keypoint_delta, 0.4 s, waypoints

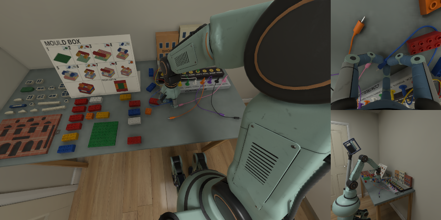R 27 523 350, 1 100 0, -43 0 90, 9, tips 0 -14 132, 9 7 130, -10 8 130. Base. Camera 552, 0 87 50, 100 0 0

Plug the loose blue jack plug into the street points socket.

R500497500497500508504500491t500505497i498497498m503496497 B500500500
